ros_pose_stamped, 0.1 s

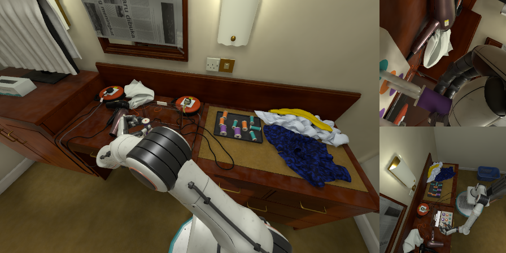R 519 551 135, 84 -49 -25, 50 87 -1, 32, tips 22 40 177, 34 93 178, 9 93 178, -14 61 80, -31 59 72. Base. Head 13 48. Camera 18 176 747, 65 15 -74, 22 -98 0
pose: {position: {x: 0.5190, y: 0.5513, z: 0.1349}, orientation: {x: 0.203, y: 0.765, z: -0.161, w: 0.589}}
gripper: {position: 0.0316}
thumb: {thumb_x: 0.0221, thumb_y: 0.0403, thumb_z: 0.1767}
index: {index_x: 0.0336, index_y: 0.0932, index_z: 0.1777}
middle: {middle_x: 0.0087, middle_y: 0.0932, middle_z: 0.1778}
ring: {ring_x: -0.0142, ring_y: 0.0612, ring_z: 0.0797}
little: {little_x: -0.0309, little_y: 0.0591, little_z: 0.0723}
base: {forward: 0.0000, left: 0.0000, turn_left: 0.000}
head: {pan: 0.221, tilt: 0.836}

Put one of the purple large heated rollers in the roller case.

pose: {position: {x: 0.5186, y: 0.5511, z: 0.1279}, orientation: {x: 0.203, y: 0.766, z: -0.161, w: 0.589}}
gripper: {position: 0.0165}
thumb: {thumb_x: 0.0225, thumb_y: 0.0493, thumb_z: 0.1748}
index: {index_x: 0.0330, index_y: 0.0887, index_z: 0.1767}
middle: {middle_x: 0.0086, middle_y: 0.0899, middle_z: 0.1768}
ring: {ring_x: -0.0143, ring_y: 0.0615, ring_z: 0.0794}
little: {little_x: -0.0302, little_y: 0.0587, little_z: 0.0728}
base: {forward: 0.0001, left: -0.0002, turn_left: 0.000}
